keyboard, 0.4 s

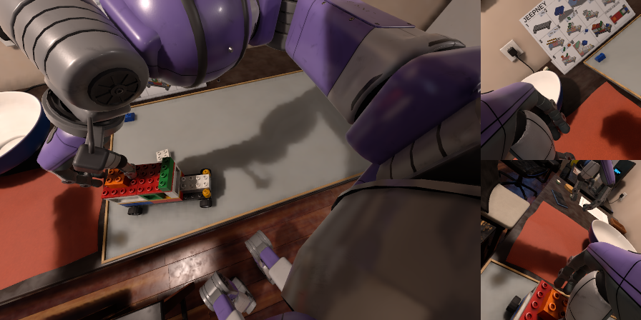R -231 269 116, -1 100 2, -99 -1 -14, 44, tips 15 17 125, 24 76 125, 6 76 126, -10 40 66. L -487 227 33, 0 100 0, 19 0 -98, 24, tips 15 -27 124, 24 -67 126, 7 -66 125, -10 -40 66. Base. Head -41 61. Camera 404, 0 87 48, 100 0 0

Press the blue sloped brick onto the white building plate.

R> a4 r10 w7 index 0 1 0 middle 0 2 0
